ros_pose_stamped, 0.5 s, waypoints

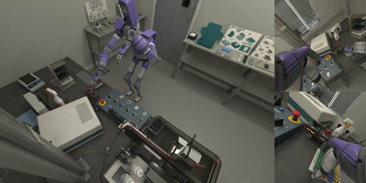R 650 7 832, 0 0 -100, 100 1 0, 80, tips 15 0 125, 23 95 126, 6 95 125, -11 43 56. L 485 217 1179, 0 0 -100, -100 0 0, 96, tips 15 12 123, 21 -106 124, 4 -106 125, -13 -107 122. Base. Camera 1138 894 1855, -52 -38 -77, -64 76 5
right_pose: {position: {x: 0.6501, y: 0.0066, z: 0.8320}, orientation: {x: 0.703, y: 0.711, z: 0.002, w: 0.001}}
right_gripper: {position: 0.0802}
right_thumb: {thumb_x: 0.0154, thumb_y: 0.0002, thumb_z: 0.1250}
right_index: {index_x: 0.0232, index_y: 0.0955, index_z: 0.1260}
right_middle: {middle_x: 0.0062, middle_y: 0.0954, middle_z: 0.1253}
right_ring: {ring_x: -0.0108, ring_y: 0.0431, ring_z: 0.0556}
left_pose: {position: {x: 0.4854, y: 0.2171, z: 1.1787}, orientation: {x: -0.706, y: 0.708, z: -0.001, w: 0.000}}
left_gripper: {position: 0.0960}
left_thumb: {thumb_x: 0.0151, thumb_y: 0.0120, thumb_z: 0.1231}
left_index: {index_x: 0.0211, index_y: -0.1057, index_z: 0.1242}
left_middle: {middle_x: 0.0040, middle_y: -0.1062, middle_z: 0.1253}
left_ring: {ring_x: -0.0125, ring_y: -0.1069, ring_z: 0.1215}
base: {forward: 0.0000, left: 0.0000, turn_left: 0.000}

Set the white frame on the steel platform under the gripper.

right_pose: {position: {x: 0.5730, y: -0.0338, z: 0.9549}, orientation: {x: 0.477, y: 0.879, z: 0.000, w: 0.017}}
right_gripper: {position: 0.0657}
right_thumb: {thumb_x: 0.0154, thumb_y: 0.0207, thumb_z: 0.1259}
right_index: {index_x: 0.0225, index_y: 0.0854, index_z: 0.1270}
right_middle: {middle_x: 0.0063, middle_y: 0.0855, middle_z: 0.1249}
right_ring: {ring_x: -0.0108, ring_y: 0.0431, ring_z: 0.0555}
left_pose: {position: {x: 0.4853, y: 0.2171, z: 1.1790}, orientation: {x: -0.707, y: 0.708, z: -0.001, w: 0.001}}
